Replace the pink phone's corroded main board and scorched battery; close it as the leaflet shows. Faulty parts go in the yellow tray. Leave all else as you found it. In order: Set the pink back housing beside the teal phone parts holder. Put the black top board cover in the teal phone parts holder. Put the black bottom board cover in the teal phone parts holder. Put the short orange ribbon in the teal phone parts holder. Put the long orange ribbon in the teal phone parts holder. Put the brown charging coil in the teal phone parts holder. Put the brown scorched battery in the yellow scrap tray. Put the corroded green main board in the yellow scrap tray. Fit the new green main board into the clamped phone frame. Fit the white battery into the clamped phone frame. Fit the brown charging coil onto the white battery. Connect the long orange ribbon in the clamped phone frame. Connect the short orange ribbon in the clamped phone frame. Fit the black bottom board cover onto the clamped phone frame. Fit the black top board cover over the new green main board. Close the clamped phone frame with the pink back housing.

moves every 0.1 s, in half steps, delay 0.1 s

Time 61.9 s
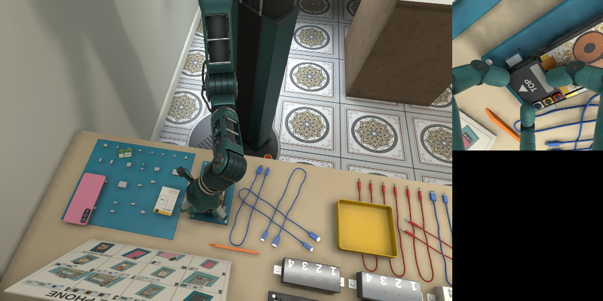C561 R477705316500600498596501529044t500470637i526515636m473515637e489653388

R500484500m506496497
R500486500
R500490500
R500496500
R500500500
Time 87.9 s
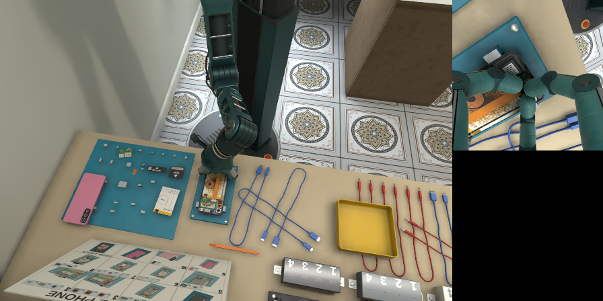C561 R487705348503599514594492532007t500485635i504502635m487508636e490663408

Rt500507496i496497497m510494493
Rm510494494
hold
hold
R499504502
R499500502
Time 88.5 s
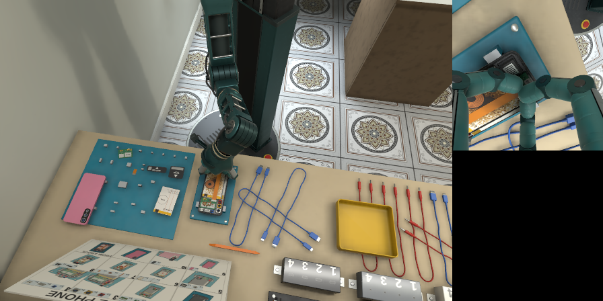C561 R487705348503599514594492532005t500485635i499499630m487508636e490663408

R499498502
R499492502
R499488502
R500486500
R500486500
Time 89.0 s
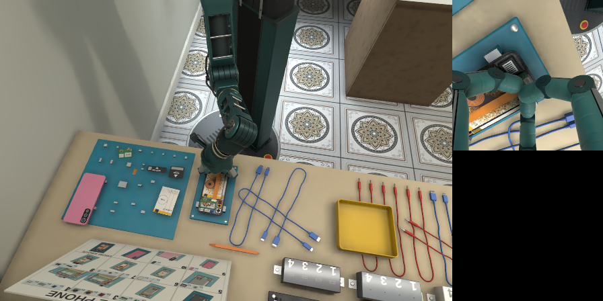C561 R487704348503599515594492532005t500485636i499499630m487508636e490663408

R500490500
hold
hold
R493494501
R481488502i500500501
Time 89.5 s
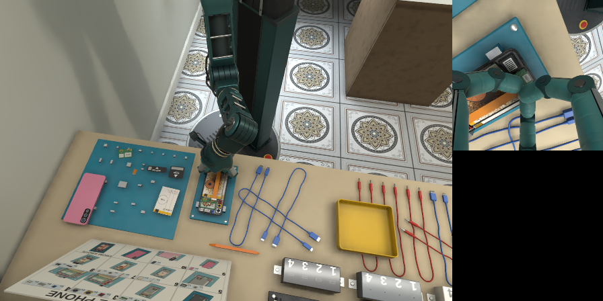C561 R487702348503599515594492532005t500485636i499499630m487508636e490663407

R463486501t500506496m509495493
R447490502i501500501m509495494
R430492504500502500500
R416494506
R403496504500504500500
